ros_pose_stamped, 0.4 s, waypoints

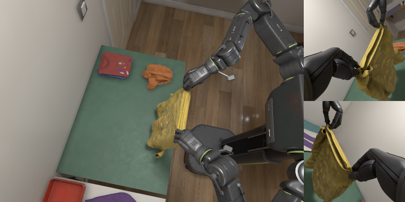R 497 -54 455, 24 19 -95, 73 61 31, 1, tips 10 32 105, 14 45 106, 4 46 107, -11 39 103, -23 40 92. L 497 152 455, 24 -20 -95, -73 61 -31, 0, tips 11 -37 104, 20 -47 106, 3 -49 105, -10 -39 101, -24 -42 91. Base. Camera 632 306 1155, 1 -36 -93, -98 -19 7
right_pose: {position: {x: 0.4966, y: -0.0538, z: 0.4548}, orientation: {x: 0.418, y: 0.895, z: 0.141, w: 0.069}}
right_gripper: {position: 0.0010}
right_thumb: {thumb_x: 0.0101, thumb_y: 0.0317, thumb_z: 0.1053}
right_index: {index_x: 0.0139, index_y: 0.0452, index_z: 0.1060}
right_middle: {middle_x: 0.0041, middle_y: 0.0455, middle_z: 0.1067}
right_ring: {ring_x: -0.0111, ring_y: 0.0386, ring_z: 0.1029}
right_little: {little_x: -0.0233, little_y: 0.0398, little_z: 0.0917}
left_pose: {position: {x: 0.4970, y: 0.1521, z: 0.4548}, orientation: {x: -0.417, y: 0.895, z: -0.144, w: 0.068}}
left_gripper: {position: 0.0000}
left_thumb: {thumb_x: 0.0112, thumb_y: -0.0369, thumb_z: 0.1039}
left_index: {index_x: 0.0198, index_y: -0.0468, index_z: 0.1065}
left_middle: {middle_x: 0.0035, middle_y: -0.0494, middle_z: 0.1053}
left_ring: {ring_x: -0.0104, ring_y: -0.0389, ring_z: 0.1010}
left_little: {little_x: -0.0235, little_y: -0.0419, little_z: 0.0913}
base: {forward: 0.0000, left: 0.0000, turn_left: 0.000}

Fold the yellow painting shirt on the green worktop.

right_pose: {position: {x: 0.4994, y: -0.0541, z: 0.4534}, orientation: {x: 0.419, y: 0.895, z: 0.140, w: 0.068}}
right_gripper: {position: 0.0000}
right_thumb: {thumb_x: 0.0148, thumb_y: 0.0555, thumb_z: 0.0959}
right_index: {index_x: 0.0170, index_y: 0.0313, index_z: 0.1004}
right_middle: {middle_x: 0.0043, middle_y: 0.0375, middle_z: 0.1025}
right_ring: {ring_x: -0.0108, ring_y: 0.0377, ring_z: 0.1024}
right_little: {little_x: -0.0227, little_y: 0.0407, little_z: 0.0916}
left_pose: {position: {x: 0.4995, y: 0.1527, z: 0.4535}, orientation: {x: -0.418, y: 0.895, z: -0.143, w: 0.066}}
left_thumb: {thumb_x: 0.0148, thumb_y: -0.0534, thumb_z: 0.0967}
left_index: {index_x: 0.0171, index_y: -0.0340, index_z: 0.1015}
left_middle: {middle_x: 0.0041, middle_y: -0.0443, middle_z: 0.1033}
left_ring: {ring_x: -0.0103, ring_y: -0.0387, ring_z: 0.1009}
base: {forward: -0.0285, left: 0.0013, turn_left: 0.000}
